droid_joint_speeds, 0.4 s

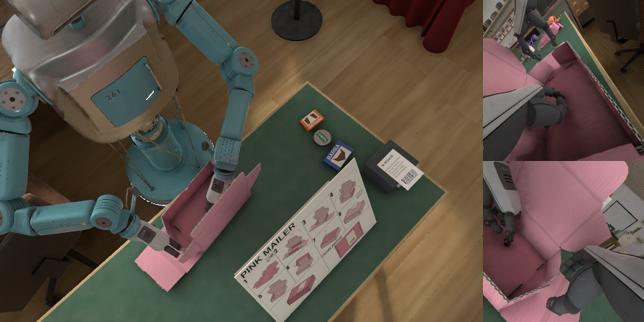R joints 56 52 -60 112 39 -63 43, 530 -214 880, 5 2 -100, 97 25 6, 54, tips 15 12 124, 21 82 125, 4 81 126. L joints 62 15 -66 78 61 -65 -15, 517 1 819, -4 11 -99, -38 92 12, 0, tips 32 -78 95, 29 -110 121, 5 -41 64. Torso joints 290. Base. Camera 876 -111 1949, -33 20 -92, 68 73 -9

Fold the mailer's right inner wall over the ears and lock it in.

[-0.08, -0.26, -0.06, 0.02, -0.33, -0.17, 0.24, 0.44, 0.000, 0.000, 0.000, 0.000, 0.004, 0.000, 0.000, 0.000, 0.000, -0.01, -0.01, 0.00, -0.04, 0.00, 0.02, -0.02, 1.00, 0.000, 0.000, 0.000, 0.000, 0.000, 0.000, 0.000, 0.000, 0.000, -0.002, 0.000, 0.000, 0.000]
